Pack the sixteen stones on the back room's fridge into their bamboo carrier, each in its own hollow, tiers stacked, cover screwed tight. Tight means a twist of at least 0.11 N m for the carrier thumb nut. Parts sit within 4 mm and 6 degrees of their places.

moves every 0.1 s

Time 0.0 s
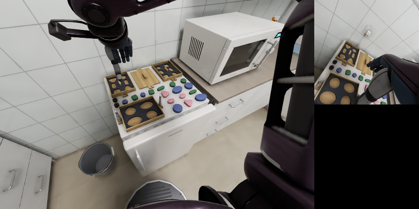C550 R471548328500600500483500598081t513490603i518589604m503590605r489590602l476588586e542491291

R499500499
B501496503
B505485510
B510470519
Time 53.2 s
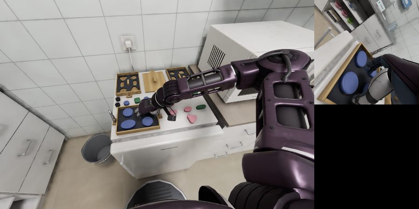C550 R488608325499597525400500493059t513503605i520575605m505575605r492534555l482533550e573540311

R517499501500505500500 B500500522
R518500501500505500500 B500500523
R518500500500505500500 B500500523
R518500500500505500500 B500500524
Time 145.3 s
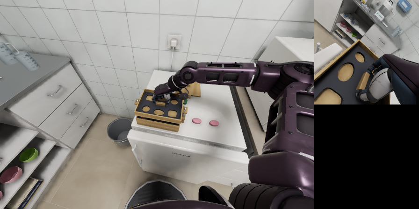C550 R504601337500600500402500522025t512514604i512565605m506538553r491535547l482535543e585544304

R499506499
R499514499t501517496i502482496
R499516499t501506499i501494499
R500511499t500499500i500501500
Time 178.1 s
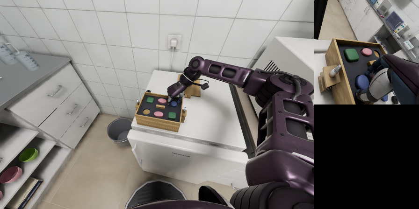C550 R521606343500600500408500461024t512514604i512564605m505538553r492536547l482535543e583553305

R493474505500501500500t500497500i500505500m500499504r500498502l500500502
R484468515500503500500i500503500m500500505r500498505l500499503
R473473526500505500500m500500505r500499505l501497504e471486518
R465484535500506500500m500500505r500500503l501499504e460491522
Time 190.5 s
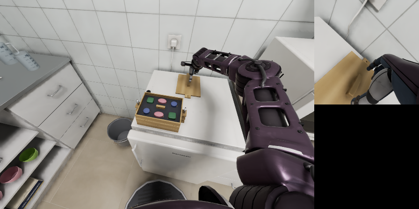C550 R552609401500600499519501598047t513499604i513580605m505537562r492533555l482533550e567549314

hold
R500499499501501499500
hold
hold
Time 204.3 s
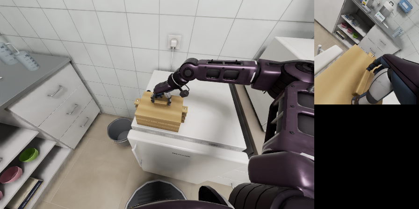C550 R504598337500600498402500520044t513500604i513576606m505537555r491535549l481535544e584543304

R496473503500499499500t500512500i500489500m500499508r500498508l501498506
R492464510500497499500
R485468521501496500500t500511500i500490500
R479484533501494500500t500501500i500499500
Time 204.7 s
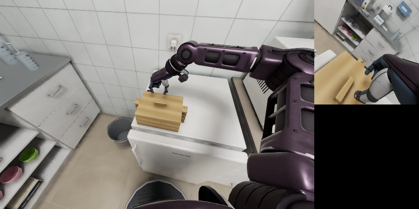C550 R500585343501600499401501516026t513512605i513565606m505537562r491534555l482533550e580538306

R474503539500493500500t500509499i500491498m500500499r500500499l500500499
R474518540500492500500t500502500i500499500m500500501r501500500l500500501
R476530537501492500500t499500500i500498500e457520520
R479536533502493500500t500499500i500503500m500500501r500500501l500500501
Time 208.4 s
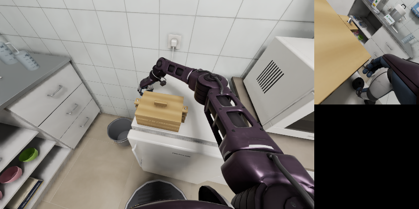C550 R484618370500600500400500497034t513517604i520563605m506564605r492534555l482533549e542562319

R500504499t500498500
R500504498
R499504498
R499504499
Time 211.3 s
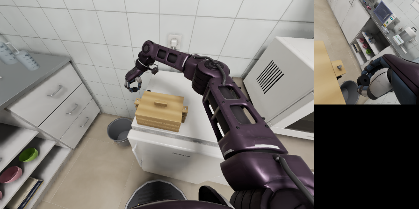C550 R471596356500600501405500468021t513523604i520556605m505556605r492534548l482534544e540551320

R511494460499490500500
R514500470499494500500i499495499
R511502483499497500500
R505502493
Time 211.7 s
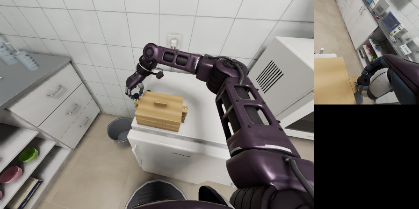C550 R476595344500600501409500459021t513523604i520557605m505557605r491535547l482535543e550550319

Rr500501499
hold
hold
hold
R499501498
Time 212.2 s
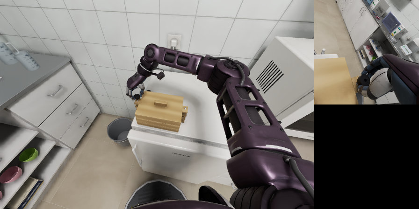C550 R476595343500600500409500458021t513523604i520557605m505557605r491536547l482535543e551551319

R498502498
R498504499
R499505499
R499505499
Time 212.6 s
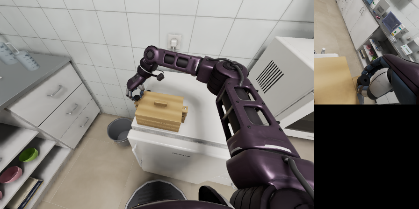C550 R476597343500600500409500458021t513523604i520557605m505557605r491536547l482535543e550552319

R499504499
R499504499
R499504498
R499503498e500492501
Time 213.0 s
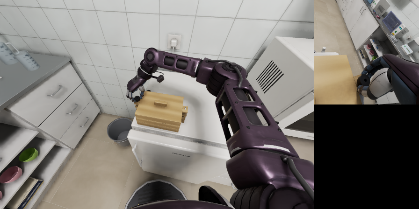C550 R476599343500600500409500458021t513523604i520556605m505557605r491536547l482535543e550553319

Re499491500
hold
hold
hold
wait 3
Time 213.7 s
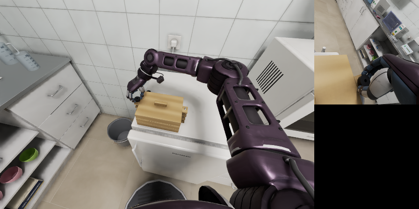C550 R476600343500600500409500458021t513522604i520556605m505556605r491536547l482535543e550551319

R499499497501522499500e517499497
R498498495501543499500t501514497i500494499m500494498
R498497495500551501500
R497498497500548501500
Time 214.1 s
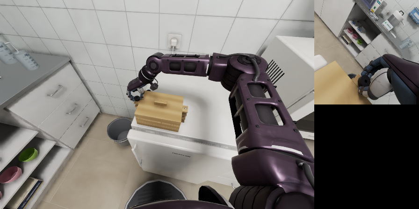C550 R475598343501600500401501510021t510522604i520555605m505557605r491536547l482535543e558546317

R497498499500545501500t504514496m500493497
R497498500500544501500t505515496e498485499
R498498501500545501500
R499498501501551500500
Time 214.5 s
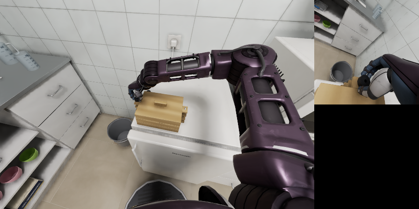C550 R475599343500600499420501560021t511522604i521555605m505556605r491536547l482535543e558540316

R499498499501557500500e472494505
R498498498501561500500e458483504
R499499497501561500500e443464498
R498499497501560499500e429451488
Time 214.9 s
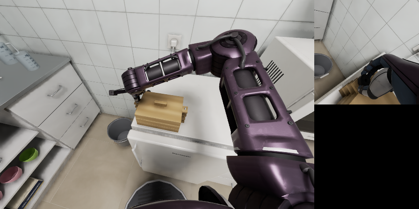C550 R475599343499600499498501600021t512524604i521556606m505558605r491536547l482535543e543533317

R498498498501561498500t503510497i499495498m499494498e423453479
R498498499501562499500t501503499i499498499m500497499e431475480
R498498498500554499500t499498500i499500500m500501500e446491483
R500498499498515500500t499496500i500502500m501502500
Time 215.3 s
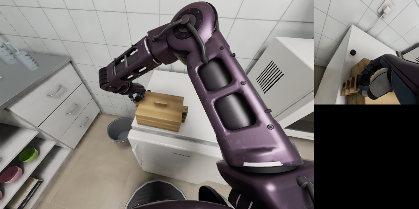C550 R476599343499600500563500577023t512523604i521558605m505559605r491536547l482535543e518521310

R501497500497472501500t500494500i500504500m500504500
R502497500496447502500t500493501i500505500m500505500r500500503l500500502e548496509
R501497501495441502500t501495500r500499503l500499503e560513515
R499498502494441501500t501498500i499501500m500500501r500498506l501498505
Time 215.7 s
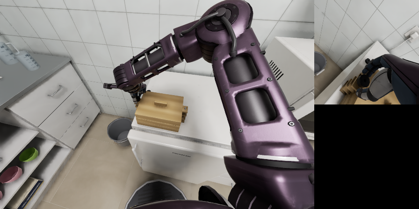C550 R476598343500600492503508600035t512516604i521563606m505565605r491535549l482534545e532521313

R499499503495441499500m500498500r500500504l500499503
R498499502496443498500m500498500r500500503l500500503
R497499501496445498500r500500502l500500501
R497500500497446498500r500500502l500500501
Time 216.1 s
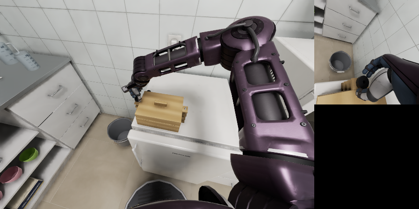C550 R475598344511599490432515572034t512516604i520563605m505563605r492534554l482533549e547526315

R497500498498446499500l501500501
R498500497499445500500r500500501
R499500496500444501500
R499500495500443500500r500499501l500500501e493531506
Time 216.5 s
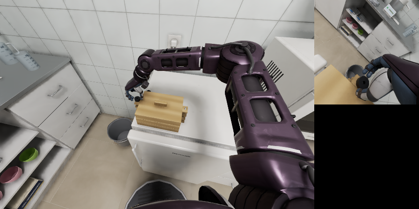C550 R475598343515599498402516515034t512516604i520563605m505563605r492534555l482533549e551538318

R499501495500442500500e480523506
R498501496500440500500t500504500i500495500m500495500e470517505
R500501498500440500500e462505503
R501501499500452500500t500499500i500494500m500495500e466494500
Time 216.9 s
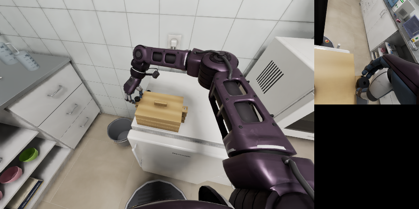C550 R475599342511599510428515432028t513517604i520558606m505558605r492534556l482533550e541545319

R500500500501475500500t500499500i500494500m500495500
R500500500i500494500m500495500
Ri500494500m500495500
Ri500499500m500495500
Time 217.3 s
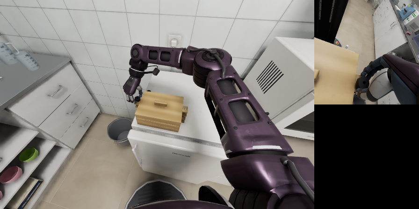C550 R475599343509599512438515423025t513516604i520554606m505554606r492534556l482533550e536544319

Rt500504500i500497499m500499499e498496500
Rt500509499i499495498m500496498r500500499l500500499
R500500500500500500500t501515497i499492497m500494497r500500497l500500498
Rt501513497l501500498
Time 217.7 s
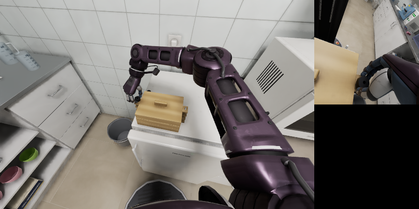C550 R475599343509599512438515423022t513519604i520553605m506553605r492534554l482533549e536543319

Rl501500498
R500500499500504499500t500508498i499493498r500500498l501500498
R499499499501524499500r500500498
R499499500501546500500t501509498m499495498r500500498l500500498e530484497
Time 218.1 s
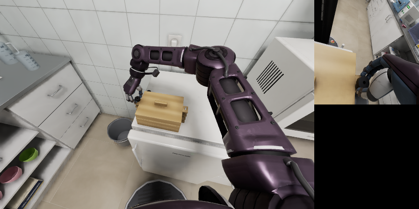C550 R475599343513599510424516438022t512518604i521552605m506553605r492533551l482533547e538542319

R500499500501560501500t502511498m499495498r500500498l500500498
R500499501500563501500t502513498i498493498m499494498r500500498e523465491
R499498501500562501500t502514497i498492498m500493497r500500498l500501498
R499498501500560500500r500501498
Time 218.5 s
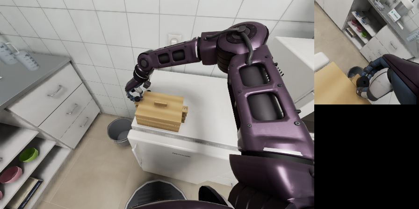C550 R475599343516599500401516506022t513519604i520553605m505553605r492533549l482534545e546529316

R499499501500553500500i498491497e468444479
R499498503500546501500t502513497l500501499
R500498504501543500500e458462477
R501498503501541500500t502512497i499493498m500495498r500501499e470479484
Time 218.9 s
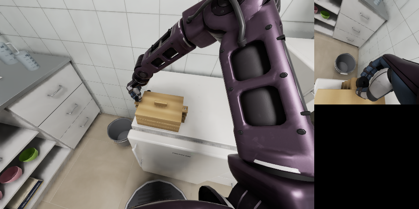C550 R475599345511599489432515572022t513518604i520552605m505552605r492534548l482535543e533510308

R501498502501541500500t501511498i499494499m500496499e479489490
R502498501501543500500t501512497i499494498e487498497
R502499498500551500500t500514497i499493498r499501499e494509505
R502500497500558500500t500515496i499492497m499495498e499521513
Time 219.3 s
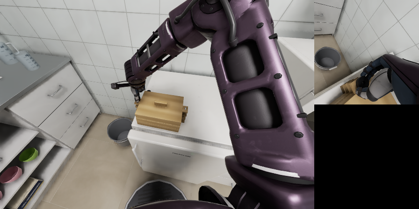C550 R476599345502599485488515598022t513518604i520552606m506553605r491535547l482535543e527509306

R502499496500562500500e499532518
R502499496500563500500t501511498i499494498m500495498e490532515
R501500496500563500500t501503500i499498500m500498500
R500500495500555500500t500498500i500501500m501501500
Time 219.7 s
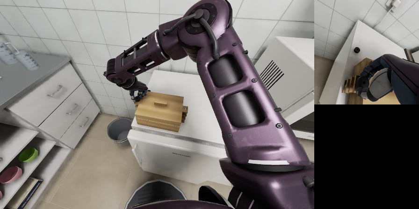C550 R476599344491599489560514579022t512518604i521553606m505553605r491536547l482535543e523520311

R498499496500514500500t500497500i500503500m500503500
R497499497499470500500t500495500i500505500m500505500
R498499498499445500500i500510499m500508499r500499503l501498502
R499499499499439500500t501500500i499509499m500508499l500499502e543505509
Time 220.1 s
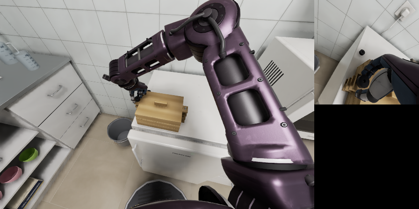C550 R476598344495599486535515592035t512514604i521561606m505561605r491535548l482534544e526520312

R499499501500438500500t500502500i499505499m500505499r501499506l500499505
R498499501500438500500i499500500m500501500l500500503
R498500500500438500500r500500502
R497500500499438500500m500498500r500500502l500500501
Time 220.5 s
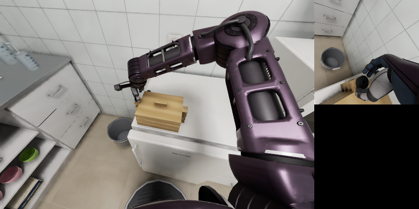C550 R476598344508599487453515587035t513516604i520563605m505564605r492534553l482534548e543525315

R497500499499441501500m500499500l500500501
R497499498500444501500e519522504
R498500496500445501500r500500502l500500501e512523504
R498500495500446500500l501499502e502527506
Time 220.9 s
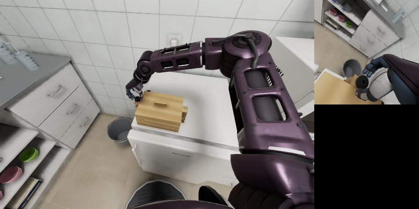C550 R475598344515599496406516529034t513516604i520563605m505563605r492534555l481534549e550533317

R498500495499445500500e495533507
R498500496499441500500e486531506
R499501497500438500500t500505500i500495500m500496500e473525506
R500502497500438500500e464508503
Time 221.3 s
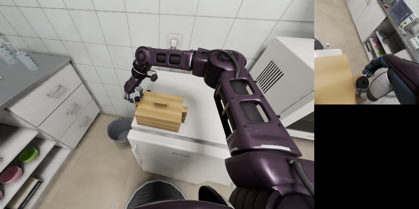C550 R475598343514599508414516451031t513518605i520561605m505561605r492534556l482533550e545544319

R501502498500449500500i500495500m500496500e465494500
R501500500500471500500t500499500i500495500m500496500
Ri500495500m500496500e490493499
Ri500495500m500496500
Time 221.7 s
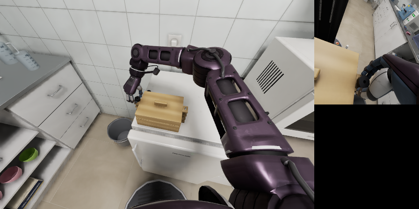C550 R476599343509599511438515423026t513517605i520555606m505556605r492534556l482533550e536543319

Ri500500499m500496500
Rt500504499i500498499m500499499
Rt500510499i499495499m500497499r500500498l500500499
Rt501515497i499492499m500495498l500500498
R500500499500502500500t501511498i499493499r500500497l501500498
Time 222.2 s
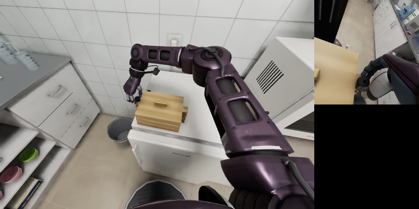C550 R476599343510599511437515424022t513521604i520555606m505556605r492534554l482533549e536542319

R499500499501520500500t501508498i499494498l501500498
R499500499501542500500r500500498l501500498e527486498
R499499499501555500500t501510498r500500498l500500498
R499499500500558501500t501512497i499494498r500500498l500500498e522470493
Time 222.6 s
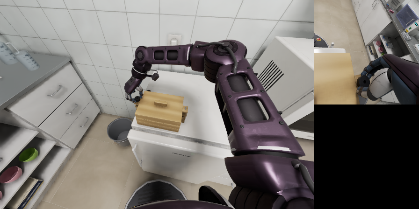C550 R475599343515599507410516460022t512520604i520554605m506555605r492534552l483533547e544537318

R499499500500558501500t502513497i499493498m499494498r500500498l500500498
R499499500500558501500t502514497r500500498e494450485
R498499501500555500500r500500498l500500498
R499498503500552500500t503513497i499493498r500500498
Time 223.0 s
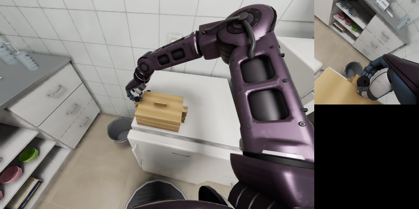C550 R475599343514599494408515536021t512520604i520554605m505555605r492534550l482533545e542519313

R500498504501547500500l500501499e456458476
R500498503501540500500e470476483
R500498502501537500500t501514496m500496498r499501499e481489490
R501499501501540500500e486496495
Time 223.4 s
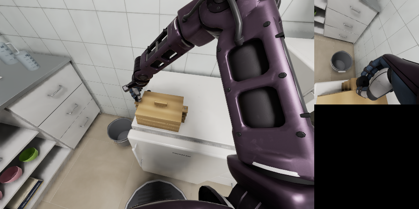C550 R476599344509599487444515581021t513520605i520554605m505554605r492534548l482534544e529508306

R501499500501549500500e491504501
R501499499501556500500e495514509
R502499498500558500500e497524514
R501499497500558500500r500501499l500501499e493528515
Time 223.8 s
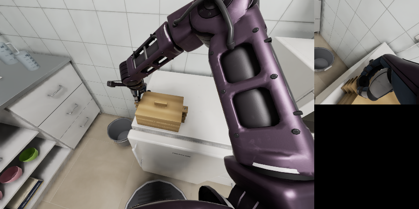C550 R476599344498599485512515598021t512520604i520554605m505554604r491535548l482534544e527513308

R501499497500558500500
R500499497500558500500t501507499i499496499m500498499e476519504
R500500497500558499500t500499500i500499500m500499500r500499501l500499501
R499500497500534499500t500497500i500502500m500502500l500499501
